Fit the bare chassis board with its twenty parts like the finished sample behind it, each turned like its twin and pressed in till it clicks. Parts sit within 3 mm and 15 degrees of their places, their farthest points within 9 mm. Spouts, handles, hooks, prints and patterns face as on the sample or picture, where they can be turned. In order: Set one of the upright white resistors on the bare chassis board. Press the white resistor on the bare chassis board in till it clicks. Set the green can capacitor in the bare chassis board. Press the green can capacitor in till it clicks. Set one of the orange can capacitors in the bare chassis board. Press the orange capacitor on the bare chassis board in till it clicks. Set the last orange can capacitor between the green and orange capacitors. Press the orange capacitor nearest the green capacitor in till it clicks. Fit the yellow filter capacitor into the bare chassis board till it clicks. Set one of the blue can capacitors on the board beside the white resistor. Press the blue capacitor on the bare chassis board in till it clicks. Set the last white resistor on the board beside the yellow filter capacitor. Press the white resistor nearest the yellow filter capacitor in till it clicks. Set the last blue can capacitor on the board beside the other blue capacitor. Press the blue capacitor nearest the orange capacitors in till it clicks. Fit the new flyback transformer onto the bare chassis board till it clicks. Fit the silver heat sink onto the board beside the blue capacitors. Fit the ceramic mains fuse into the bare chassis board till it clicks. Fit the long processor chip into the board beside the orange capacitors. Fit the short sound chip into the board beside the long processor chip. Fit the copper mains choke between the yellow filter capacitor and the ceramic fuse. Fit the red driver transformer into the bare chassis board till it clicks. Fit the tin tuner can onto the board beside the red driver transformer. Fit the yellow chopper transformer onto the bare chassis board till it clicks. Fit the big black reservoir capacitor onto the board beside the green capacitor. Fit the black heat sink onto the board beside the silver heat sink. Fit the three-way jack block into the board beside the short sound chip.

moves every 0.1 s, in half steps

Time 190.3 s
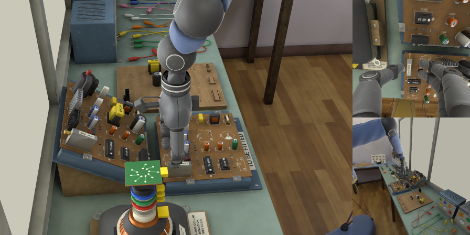C541 R503682435500600500488500599037t500470676i515529678m485530678e553547519

R492448575
R486476607500500500500t500499500
R483494621e517488589
R483498621e519490585
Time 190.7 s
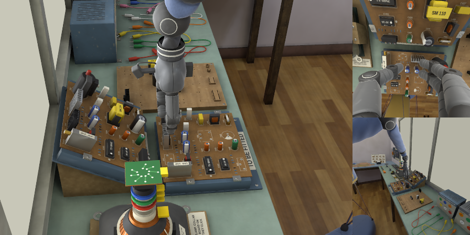C541 R499677459500600499488501599038t500469677i515529678m485530678e558541537

R485498619e519496581
R485500619i500501500e521498579
R485500619
R485498619e521516585
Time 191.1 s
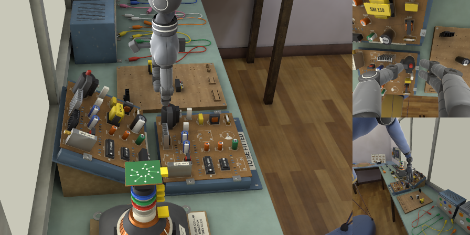C541 R496677486500600500488500599038t500469677i515530678m485530678e563539555

R485498619e519532591
R485500621e521530585
R485500619e523538585
R485500617e524534577
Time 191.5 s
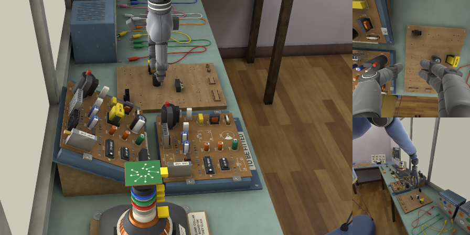C541 R492677513500600499488501599039t500469677i515530678m485530678e569545576

R485500619e526538575
R485498619e526538571
R485502619
R485508613
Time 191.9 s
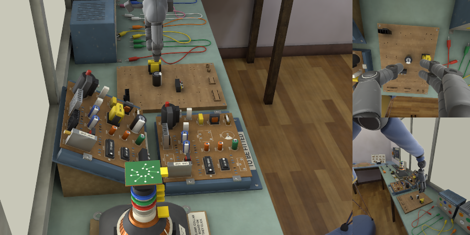C541 R488678537500600499488501599039t500469677i515530678m485530678e575551592

R489532589
R493556558e497552524
R496558528e491564521
R500544508e491552513
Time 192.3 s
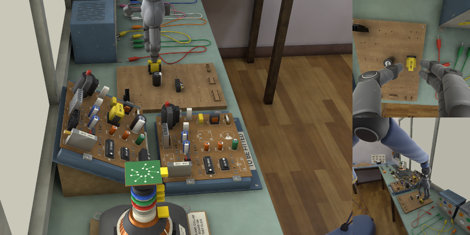C541 R486688552500600500488501599039t500469677i515530678m485530678e577561599

R502520498
R504504496
hold
hold
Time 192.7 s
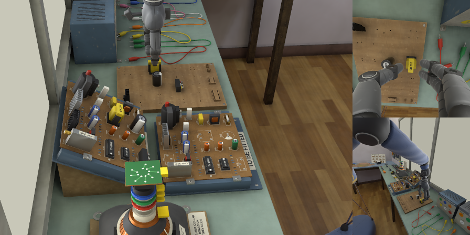C541 R486691552500600500488500599039t500469677i515530678m485530678e576563599

R502506498
R504516498
R504520496
R502520496
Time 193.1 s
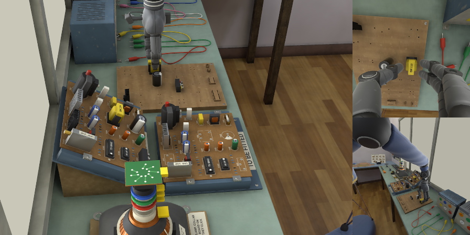C541 R487695552500600500488500599039t500469677i515530678m485530678e576565599

R502516498
R502510498
hold
R502498498
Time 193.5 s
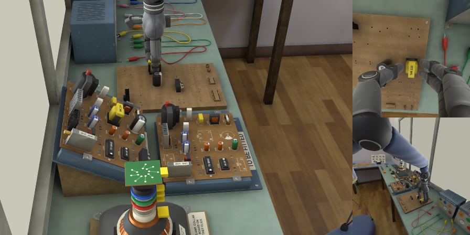C541 R486698552500600500488500599039t500469677i515530678m485530678e575567599

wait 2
Rt500505500i500496500m500496500
hold
Rt500505500i500496500m500496500
Rt500505500i500496500m500496500
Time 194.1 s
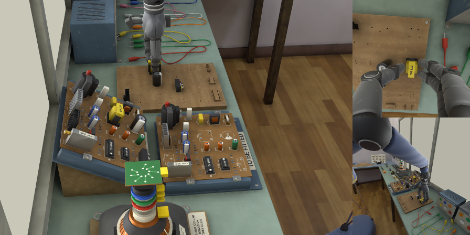C541 R486698552500600500488500599030t500474677i515526678m485526678e575567599

Rt500505500i500496500m500496500
Rt500500499i500496500m500501500
Rt500504498i500498499m500498499
Rt500509497i500495498m500494498
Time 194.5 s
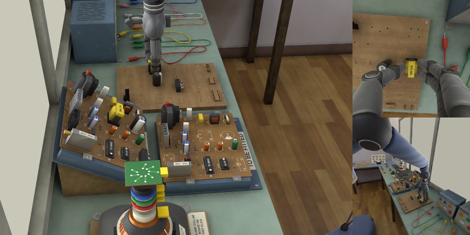C541 R487698552500600500488500599027t500475676i515524678m485525678e575567599

Rt500513496i500493497m500491497
Ri500492498m500492498
Rm500491498
hold
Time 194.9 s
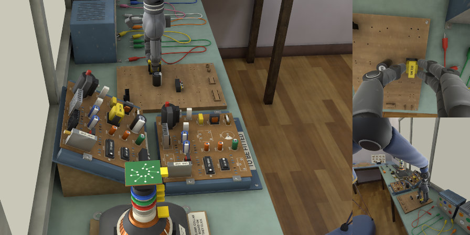C541 R487698552500600500488500599025t500477676i515525678m485525678e575567599

hold
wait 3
R502478498
R502454496500502500500
R507430486500514500500
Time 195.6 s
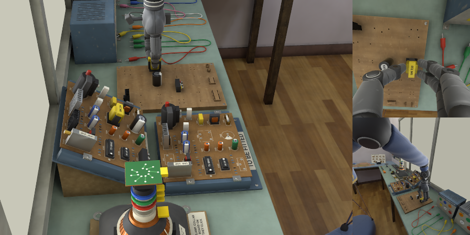C541 R487694552500600500489500599025t500477676i515525678m485525678e576564600

R514418469500530500500
R528436438500542500500
R543464407500550500500e489496485
R548484391500554498500e481504477
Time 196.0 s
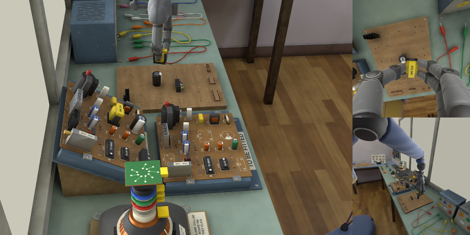C541 R493681539499600500519500598025t500477676i515525678m485525678e577560599

R548490389500556498500
R550494389500554500500
R550494389500554500500e471496458
R550494389500554498500e471480448
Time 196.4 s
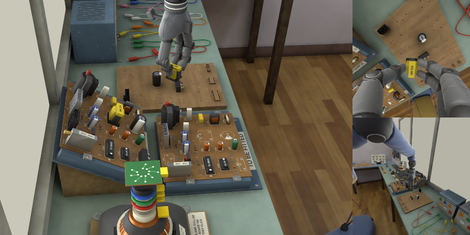C541 R503680515499600500557500582025t500477676i515525678m485525678e572560592

R550492389500554498500e469492448
R550494389498554500500e469510456
R550496389498556500500e469496442
R550496391500556498500e470478430
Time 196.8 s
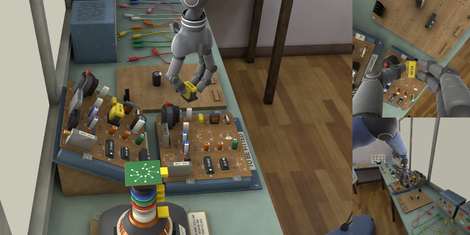C541 R514679490499600500586500551025t500477676i515525678m485525678e565557579

R548498393500554500500e468496432
R541518409500548500500t500510497i500491497e467526448
R530540434498538500500e470542462
R518546463498524498500
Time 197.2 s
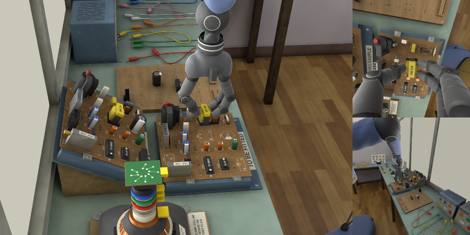C541 R522682472500600501598500520025t500477676i515524678m485525678e558560566

R507538486498510500500
R504520496
R502504498500500500500
hold
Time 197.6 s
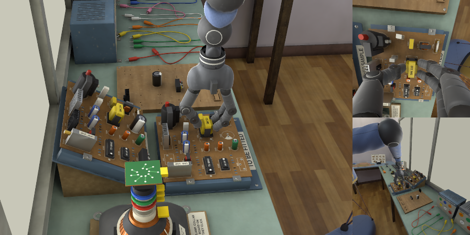C541 R524690469500600500599500513025t500477676i515524678m485524678e556564564

hold
R502500500
R502504500
R502504498
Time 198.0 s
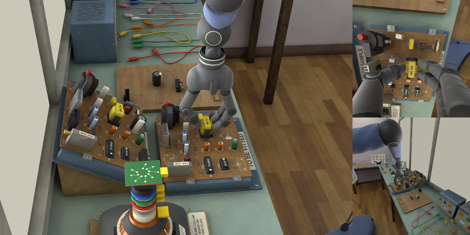C541 R524690469500600500599500513025t500477676i515524678m485524678e556565564

R502504498
R502504498
R502502498
R502500498
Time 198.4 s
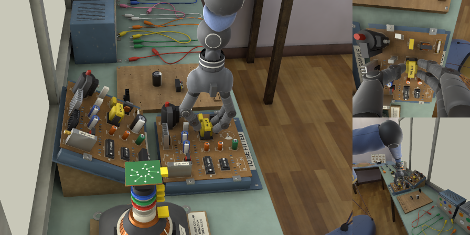C541 R524692469500600500599500513025t500477676i515524678m485524678e556566564

hold
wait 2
Rt500517493i500486495m500486495
R500498498t500526488i500479492m500479492
R500504498t500527488i500479492m500479492
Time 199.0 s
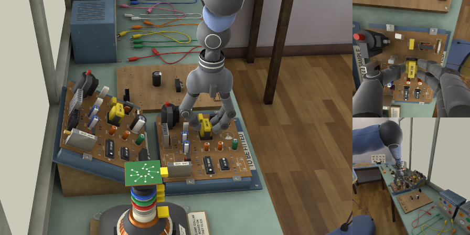C541 R524692469500600500599500513024t500478676i515524677m485524677e556566564

R500510498i500478492m500478492
R500512498
R502518498
R502522498
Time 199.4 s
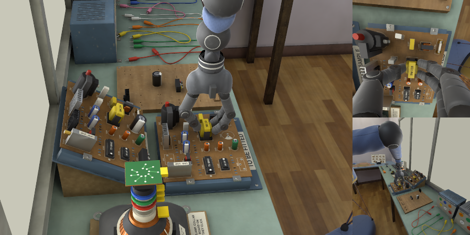C541 R523693469500600500599500513023t500478675i515524677m485524677e556567564

R500524498
R500528498
R500528498
hold
R502528498
